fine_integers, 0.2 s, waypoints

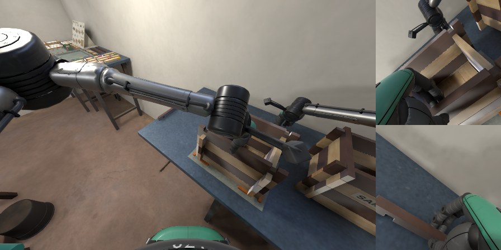R 575 -460 19, -1 0 -100, 75 -66 0, 9, tips 15 34 124, 24 57 125, 6 58 125, -10 40 62, -20 39 56. L 336 -144 184, 1 0 -100, -73 68 -1, 9, tips 15 -34 124, 23 -58 125, 6 -57 125, -9 -40 60, -21 -38 55. Base. Head 0 41. Camera 116 0 502, 70 0 -71, 0 -100 0
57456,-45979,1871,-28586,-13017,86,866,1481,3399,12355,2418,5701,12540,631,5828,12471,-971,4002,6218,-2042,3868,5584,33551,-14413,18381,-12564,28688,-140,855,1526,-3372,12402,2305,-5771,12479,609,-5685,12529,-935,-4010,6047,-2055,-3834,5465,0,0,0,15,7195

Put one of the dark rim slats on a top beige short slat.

57456,-45979,2271,-28497,-13128,206,0,1689,5297,11632,2180,4681,12115,607,4975,12070,-988,4023,6298,-1970,3795,5430,33526,-14474,18364,-12761,28605,-141,0,1666,-4964,11867,2179,-5048,12244,576,-4838,12170,-950,-4032,6098,-2013,-3823,5457,-1,-29,7,-3,7184
